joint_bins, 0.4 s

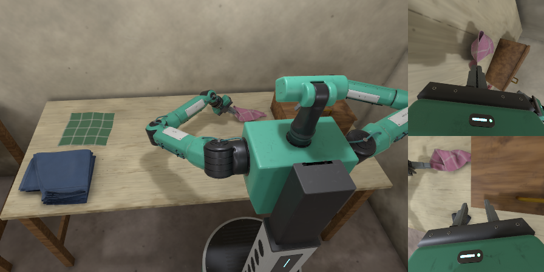R joints 106 71 -107 128 -91 60 -130, 498 -259 222, 27 32 -91, 18 -94 -28, 40. L joints 61 35 -73 86 -78 50 -139, 651 47 82, 8 -76 -65, 10 -64 76, 2. Torso joints 628. Base. Camera -503 401 1169, 67 -11 -74, -12 -99 3

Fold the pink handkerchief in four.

131 126 131 135 135 134 174 94 151 138 115 151 106 134 196 1 129 128 128 128
